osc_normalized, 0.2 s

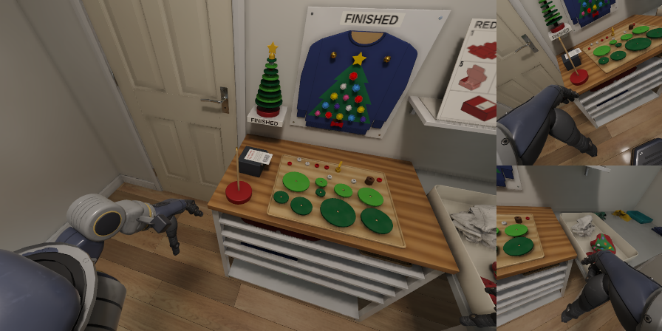R 385 -424 137, 27 29 -92, 73 -68 0, 72, tips 15 -12 123, 15 105 124, 6 44 74, -10 40 66, -21 39 60. L 331 272 167, 0 -26 -97, -100 0 0, 96, tips 15 12 123, 21 -106 124, 4 -106 125, -13 -107 122, -28 -104 102. Base. Head 18 42. Camera 109 26 667, 70 23 -67, 31 -95 0

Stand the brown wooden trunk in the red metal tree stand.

[0.001, -0.007, -0.003, 0.003, 0.001, 0.000, -0.49, 0.000, 0.000, 0.000, 0.000, 0.000, 0.000, 0.000, 0.000, 0.000, 0.000, 0.000, 0.000, 0.000, 0.000, 0.000, 0.001, -0.007, 0.002, 0.000, 0.000, 0.000, -1.00, 0.000, 0.000, 0.000, 0.000, 0.000, 0.000, 0.000, 0.000, 0.000, 0.000, 0.000, 0.000, 0.000, 0.000, 0.000, 0.260, -0.200, 0.193, 0.000, 0.000]
